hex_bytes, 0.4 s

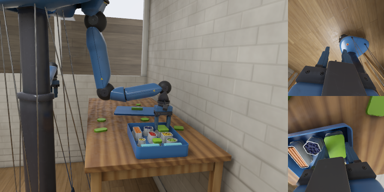R 117 383 1149, 0 100 0, 98 0 20, 57. L -696 326 1638, 0 100 0, 90 0 -44, 42. Base. Camera 434, 1 18 98, 100 -4 0

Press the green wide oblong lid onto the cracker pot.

8027F97FC8008008003B38008008008008008008CB800800800
